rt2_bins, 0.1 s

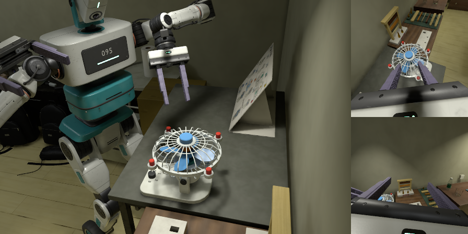R 414 -350 501, 96 22 -15, 20 -97 -14, 128. L 499 3 299, 52 -34 -78, -54 -84 0, 59. Base. Camera 1085 -592 773, -60 59 -54, 73 68 -6

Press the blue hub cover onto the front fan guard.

0 128 128 128 128 128 128 0 125 129 129 128 128 128 138 128 128 128
